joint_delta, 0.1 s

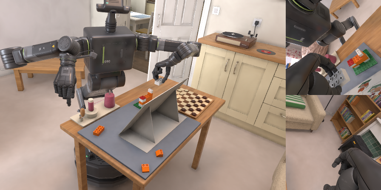R joints 100 69 -70 120 66 -98 70, 469 -337 292, -1 0 -100, 91 -42 -1, 29, tips 15 16 124, 15 77 126, 6 43 74, -10 40 66, -21 39 59. L joints 94 59 -74 114 132 -95 -98, 339 192 246, 11 -21 -97, 90 43 0, 27, tips 15 -25 124, 24 -67 125, 7 -67 125, -10 -43 56, -22 -42 51. Torso joints 206. Base. Camera 1300 -480 785, -75 44 -49, 47 88 8

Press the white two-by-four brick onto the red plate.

R500500500500499500500499t500500500i500500500m500500499r500500500l501499499 L443515484591456570507485t501488497i499506499m500506498r500500500l500500500 B500500500
